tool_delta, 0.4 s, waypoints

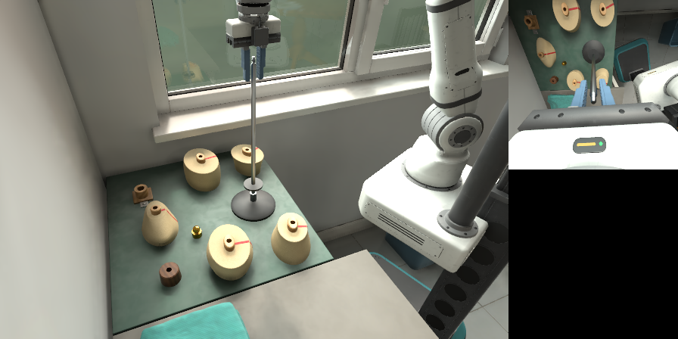R -1 295 744, 0 100 0, 92 0 40, 23. Base. Camera 721, 0 61 79, 100 0 0

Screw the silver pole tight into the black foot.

R500500501500500396500 B500500500
